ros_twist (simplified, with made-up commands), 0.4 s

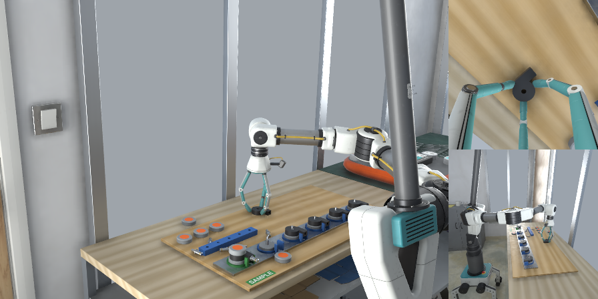R 736 -161 27, 0 0 -100, -40 92 0, 40, tips 0 -25 200, 23 14 200, -23 14 200. Base. Camera -555 967 742, 77 -58 -28, -60 -80 1

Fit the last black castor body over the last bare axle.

twist: {linear: {x: -0.042, y: 0.029, z: 0.135}, angular: {x: 0.00, y: 0.00, z: 0.00}}
gripper: {position: 0.023}
thumb: {thumb_x: 0.000, thumb_y: 0.020, thumb_z: -0.005}
index: {index_x: -0.025, index_y: -0.015, index_z: -0.008}
middle: {middle_x: 0.025, middle_y: -0.015, middle_z: -0.009}
cmd_vel: {linear: {x: 0.000, y: 0.000}, angular: {z: 0.000}}
